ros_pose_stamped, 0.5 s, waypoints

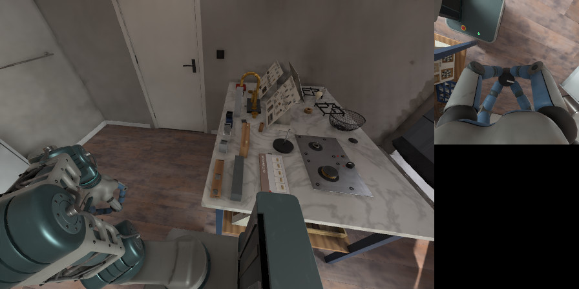R 379 -141 991, 0 0 -100, 90 -43 0, 28, tips 0 -24 157, 23 0 157, 0 23 157, -23 0 157. Base. Head -83 43. Camera -48 81 1565, 9 -72 -68, -99 -12 0
pose: {position: {x: 0.3795, y: -0.1405, z: 0.9907}, orientation: {x: -0.846, y: -0.534, z: 0.000, w: 0.001}}
gripper: {position: 0.0280}
thumb: {thumb_x: 0.0000, thumb_y: -0.0236, thumb_z: 0.1570}
index: {index_x: 0.0235, index_y: 0.0000, index_z: 0.1571}
middle: {middle_x: 0.0000, middle_y: 0.0235, middle_z: 0.1572}
ring: {ring_x: -0.0235, ring_y: 0.0000, ring_z: 0.1573}
base: {forward: 0.0000, left: 0.0000, turn_left: 0.000}
head: {pan: -1.448, tilt: 0.752}

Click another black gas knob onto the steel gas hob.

pose: {position: {x: 0.3785, y: -0.1403, z: 0.9912}, orientation: {x: -0.846, y: -0.534, z: 0.000, w: 0.000}}
gripper: {position: 0.0130}
thumb: {thumb_x: 0.0000, thumb_y: -0.0054, thumb_z: 0.1487}
index: {index_x: -0.0095, index_y: -0.0020, index_z: 0.1361}
middle: {middle_x: -0.0020, middle_y: -0.0105, middle_z: 0.1352}
ring: {ring_x: 0.0095, ring_y: -0.0020, ring_z: 0.1363}
base: {forward: -0.1205, left: 0.0010, turn_left: -0.016}
head: {pan: -1.446, tilt: 0.752}
